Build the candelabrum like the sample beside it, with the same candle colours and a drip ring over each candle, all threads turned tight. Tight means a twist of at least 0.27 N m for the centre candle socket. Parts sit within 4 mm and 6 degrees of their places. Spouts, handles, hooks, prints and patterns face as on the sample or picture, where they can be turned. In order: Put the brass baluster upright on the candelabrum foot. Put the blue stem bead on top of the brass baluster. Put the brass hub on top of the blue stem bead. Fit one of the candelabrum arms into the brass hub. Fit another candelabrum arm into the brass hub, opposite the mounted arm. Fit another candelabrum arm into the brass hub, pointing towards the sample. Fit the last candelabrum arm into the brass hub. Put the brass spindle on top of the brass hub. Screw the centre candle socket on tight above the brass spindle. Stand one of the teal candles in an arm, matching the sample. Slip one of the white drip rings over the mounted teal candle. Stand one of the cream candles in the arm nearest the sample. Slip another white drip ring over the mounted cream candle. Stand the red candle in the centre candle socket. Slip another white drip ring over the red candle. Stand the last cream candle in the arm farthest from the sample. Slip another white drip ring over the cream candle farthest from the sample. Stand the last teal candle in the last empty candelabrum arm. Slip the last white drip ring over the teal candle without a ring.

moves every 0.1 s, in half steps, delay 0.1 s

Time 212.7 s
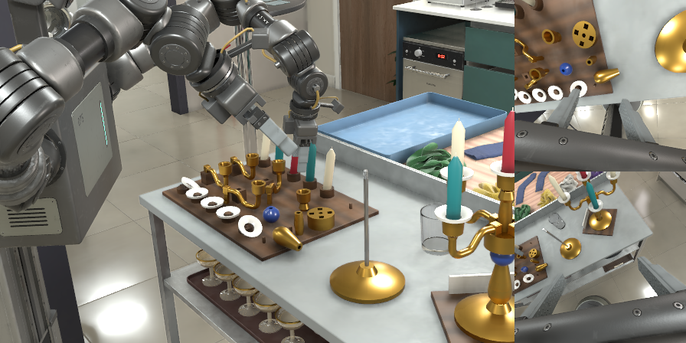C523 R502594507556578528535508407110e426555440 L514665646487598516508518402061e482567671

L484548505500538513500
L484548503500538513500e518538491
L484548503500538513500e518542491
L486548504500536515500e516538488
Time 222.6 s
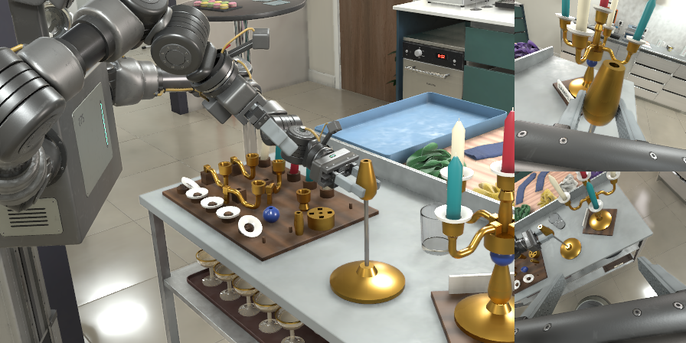C523 R502594507556578528535508407110e426556440 L551665600567526431428498430044e475622699

L498594499
L500592500
L500592500
L499592502500500500505
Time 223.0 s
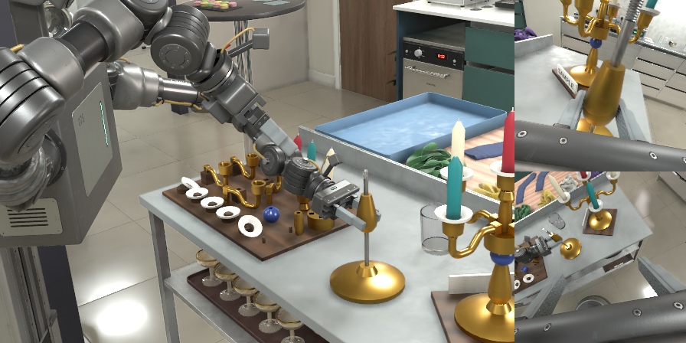C523 R502594507556578528535508407110e426556440 L551685600567526430428498430044e474634694

L498586499
L498578499
L498558499e498532474
L500536500
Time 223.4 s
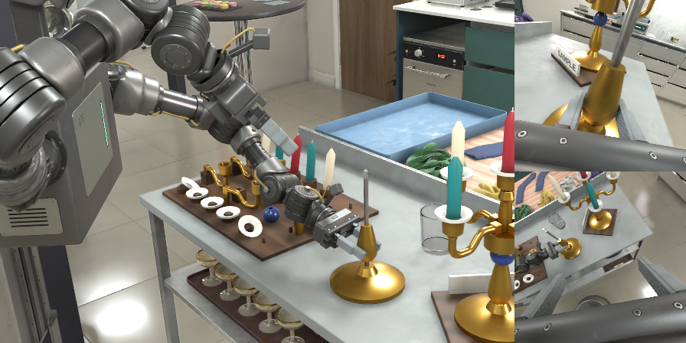C523 R502594507556578528535508407110e426556440 L551702600567526430428498430044e472646688

L500514500
hold
L497502501
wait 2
L500502500500500500517
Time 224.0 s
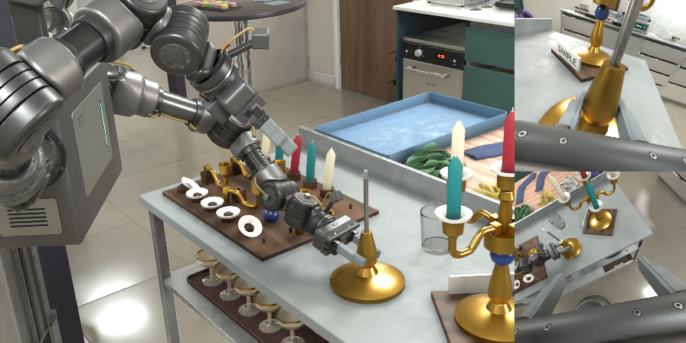C523 R502594507556578528535508407110e426556440 L551705600567526430428498430044e472649686

hold
hold
L500500500
L494498506
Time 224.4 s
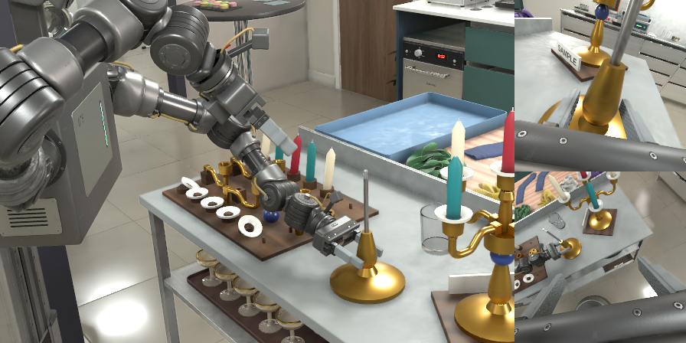C523 R502594507556578528535508407110e426556440 L551706600567526430428498430061e472649686

L484494518
L472488529
L463484539
L463486537
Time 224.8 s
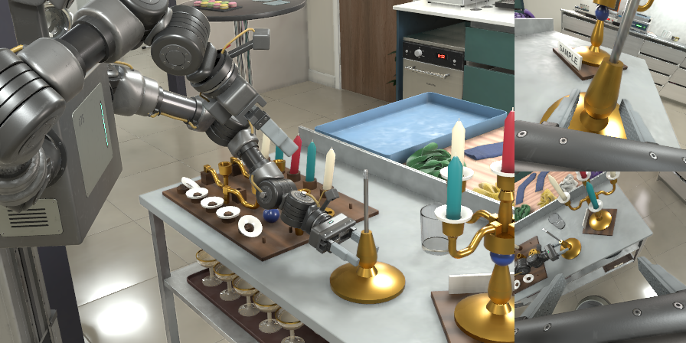C523 R502594507556578528535508407110e426556440 L548705603567526431429499430061e471648690

L472490529
L484494518
L493496508
L498498499
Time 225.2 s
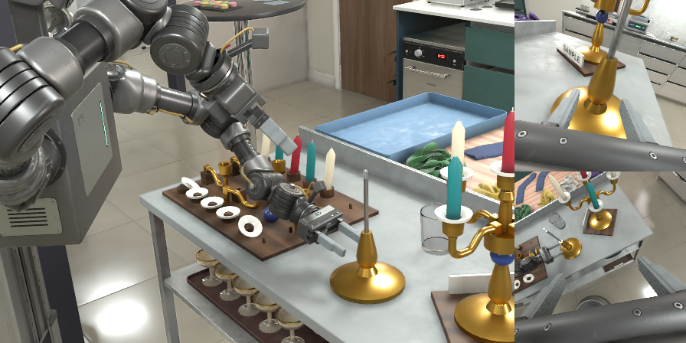C523 R502594507556578528535508407110e426556440 L542702609567526431429499430061e467645697

hold
hold
L488498517502494507500
L477496535504488514500
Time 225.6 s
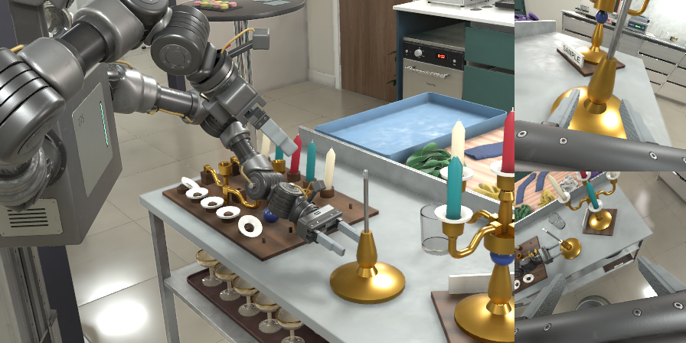C523 R502594507556578528535508407110e426556440 L542702609567526431428499430061e467645698

L466492554506482521500
L456490566507476525500
L452490573507472525500
L452490573507472525500e465456552
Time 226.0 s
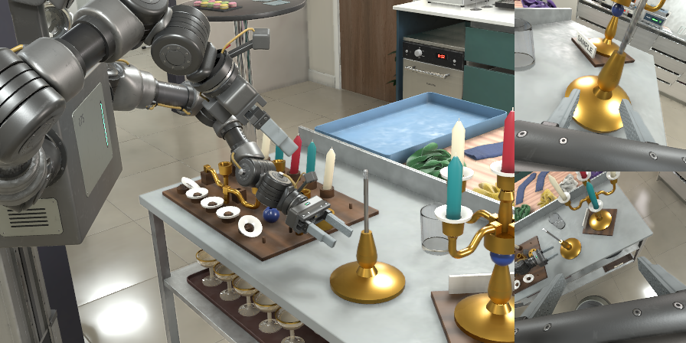C523 R502594507556578528535508407110e426556440 L534700621572540443441491420061e459637710

L453490571505472525500e467456546
L455490572505470525500
L453492571505470523500
L452488573506470521500
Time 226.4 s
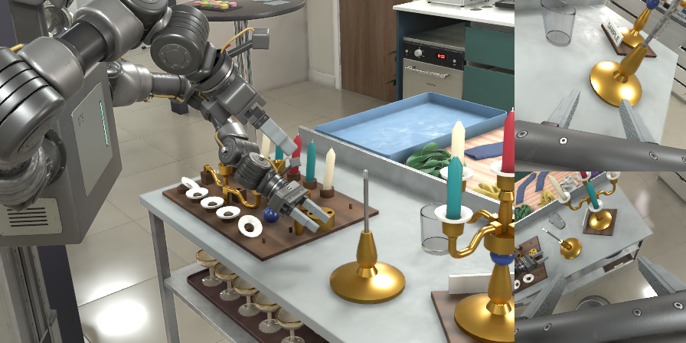C523 R502594507556578528535508407110e426556440 L525699635574553458458486410061e454631717

L451488575506468521500
L451488575508466521500
L452490573509466519500
L452490573507466519500e486456517
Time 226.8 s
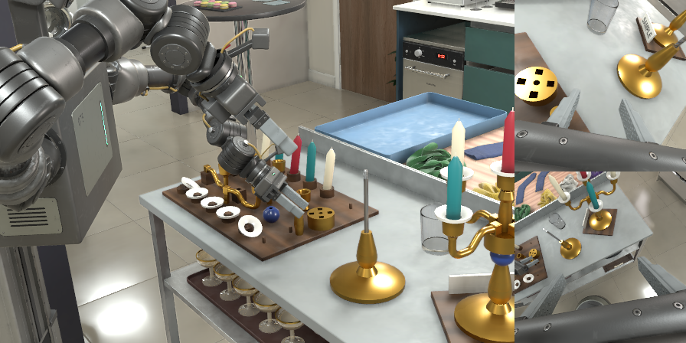C523 R502594507556578528535508407110e426556440 L515696650572565477482486403061e446623725

L450494572507466517500
L450498574507464517500
L452510573508464515500
L452520573508464513500
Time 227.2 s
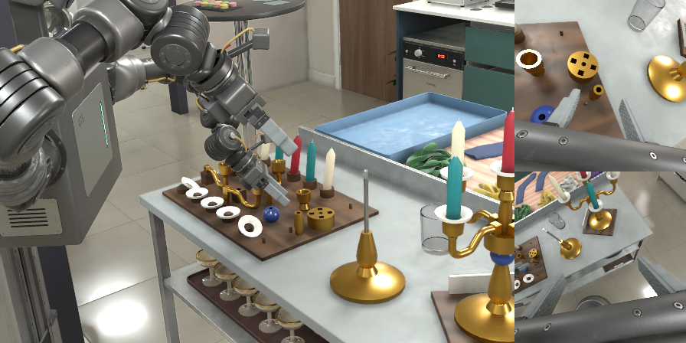C523 R502594507556578528535508407110e426556440 L504695665567574498508490401061e444615727

L455532572510464514500
L458540567509466511500
L476544549508476509500
L491546529505486506500e516512488
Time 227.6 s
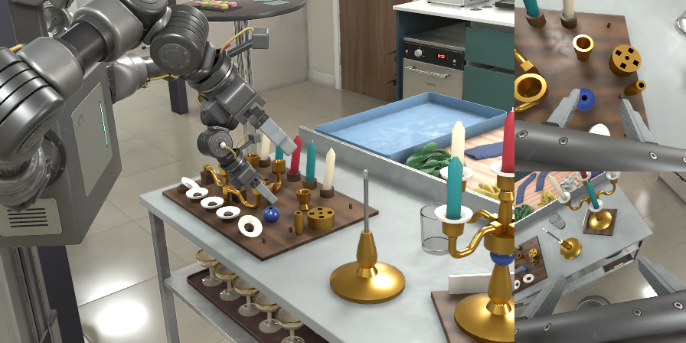C523 R502594507556578528535508407110e426556440 L495700680559579518533497406061e448613725

L500528513
L498512506
hold
hold
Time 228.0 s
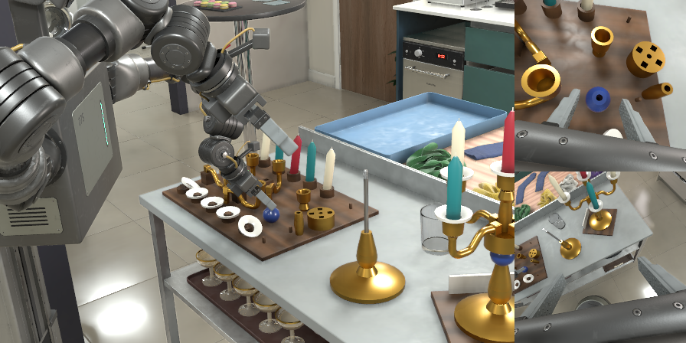C523 R502594507556578528535508407110e426555440 L494706684556580523538500408061e449615724

hold
hold
hold
L503500499
hold
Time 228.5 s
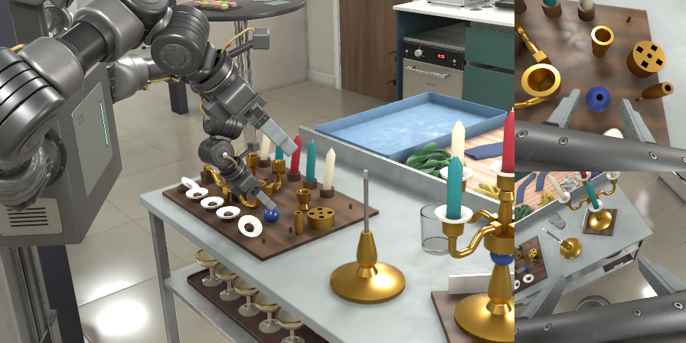C523 R502594507556578528535508407110e426555440 L494706684556580523538500408061e449615724

hold
hold
L502516501
L506532502
L508540507
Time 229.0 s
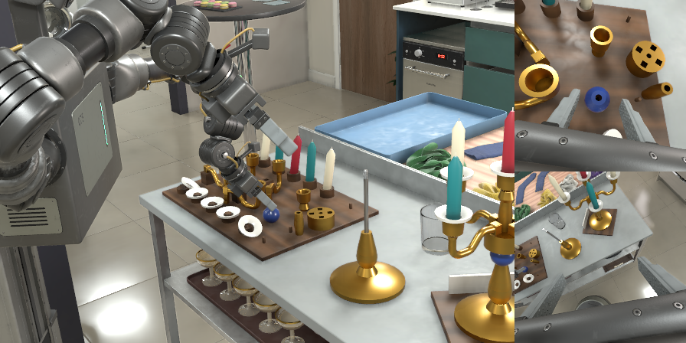C523 R502594507556578528535508407110e426555440 L494707683556580523538500408061e449616724

L510538507
L507532504
L504522501
L502512501
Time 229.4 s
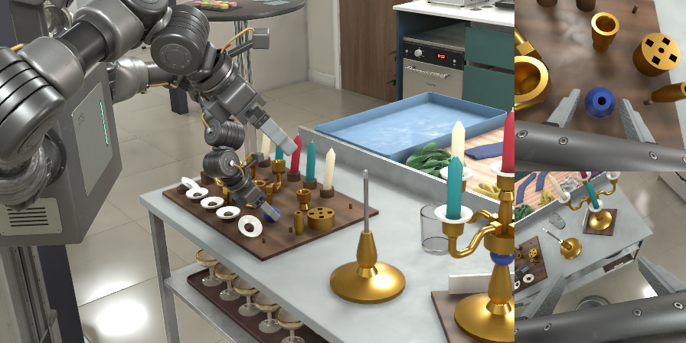C523 R502594507556578528535508407110e426555440 L496715685555580523538500408061e448620724

hold
hold
L500498500500500500484
hold
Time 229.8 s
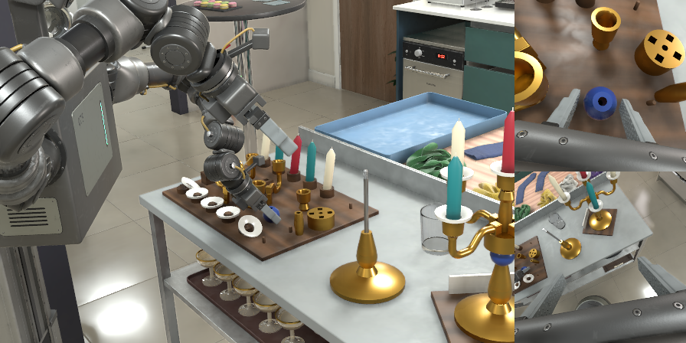C523 R502594507556578528535508407110e426555440 L496717685556580523538500408061e447621724

hold
L501500498
hold
hold
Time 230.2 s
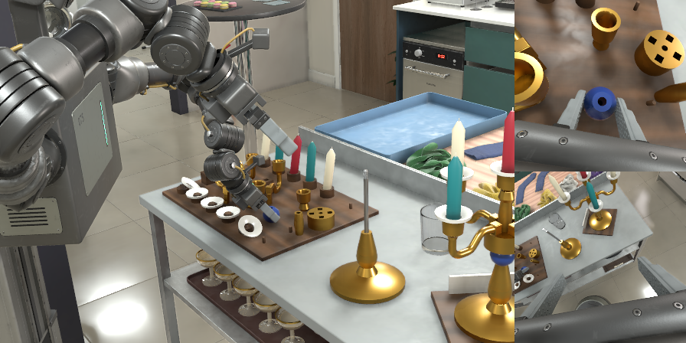C523 R502594507556578528535508407110e426555440 L496717685556580523538500408045e447621724

hold
L500478500500500500496
L501454498
L509440486500502500500
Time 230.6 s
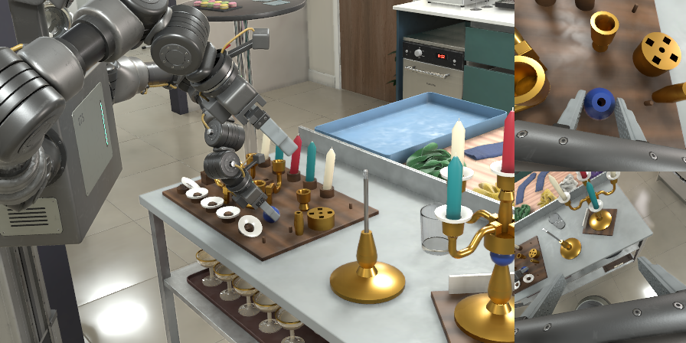C523 R502594507556578528535508407110e426555440 L497714685556580523538500408044e447621724

L517436472500504500500e546462473
L531432453500506500500
L542430438502508501496
L550428428502510501500
